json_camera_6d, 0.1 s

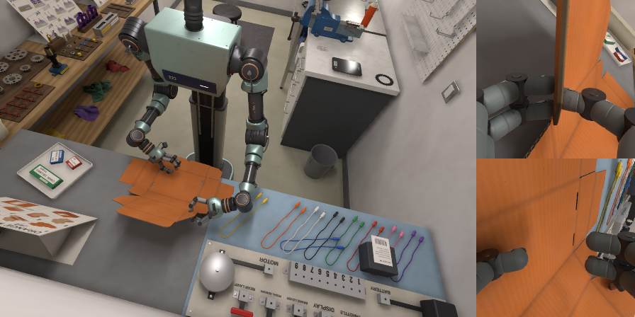R -302 57 1156, 70 64 30, 62 -36 -70, 46, tips 0 -31 128, 12 32 131, -12 32 131. L -205 227 998, -97 21 11, -21 -98 -4, 0, tips 0 8 129, 12 -7 129, -12 -7 129. Base. Camera 1914, 10 -55 -83
{"right": {"position": [-0.302, 0.057, 1.156], "rotation": [0.340, -0.679, 0.650, 0.623, -0.355, -0.697], "gripper": 0.046, "thumb": [0.000, -0.031, 0.128], "index": [0.012, 0.032, 0.131], "middle": [-0.012, 0.032, 0.131]}, "left": {"position": [-0.205, 0.227, 0.998], "rotation": [-0.100, 0.064, -0.993, -0.211, -0.976, -0.042], "gripper": 0.000, "thumb": [0.000, 0.008, 0.129], "index": [0.012, -0.007, 0.129], "middle": [-0.012, -0.007, 0.129]}, "base": [0.000, 0.000, 0.000]}

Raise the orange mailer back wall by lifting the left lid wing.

{"right": {"position": [-0.303, 0.060, 1.165], "rotation": [0.341, -0.687, 0.641, 0.609, -0.358, -0.708], "gripper": 0.059, "thumb": [0.000, -0.043, 0.131], "index": [0.012, 0.032, 0.131], "middle": [-0.012, 0.032, 0.131]}, "left": {"position": [-0.200, 0.208, 0.998], "rotation": [-0.052, -0.097, -0.994, -0.076, -0.992, 0.101], "gripper": 0.000, "thumb": [0.000, -0.005, 0.119], "index": [0.012, 0.003, 0.124], "middle": [-0.012, 0.001, 0.125]}, "base": [0.000, 0.000, 0.000]}
